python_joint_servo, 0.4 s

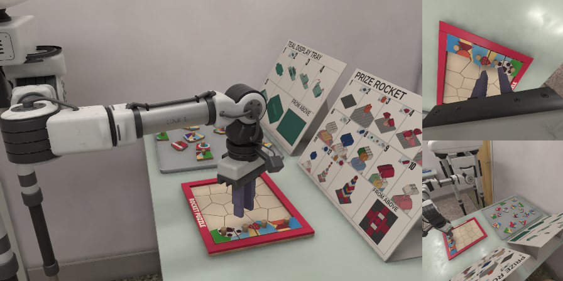R joints 86 96 -89 97 95 -90 64, 662 -320 64, 0 -1 -100, -79 -61 0, 24. Torso joints 545. Base. Camera 472 -994 526, 17 90 -41, 98 -19 -2
arm.servo_j([1.498, 1.669, -1.549, 1.695, 1.660, -1.579, 1.110])
arm.gripper.move(0.024)
torso.move(0.545)
base.move(0.000, 0.000, 0.000)

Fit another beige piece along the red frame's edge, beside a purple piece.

arm.servo_j([1.435, 1.705, -1.532, 1.908, 1.698, -1.565, 1.365])
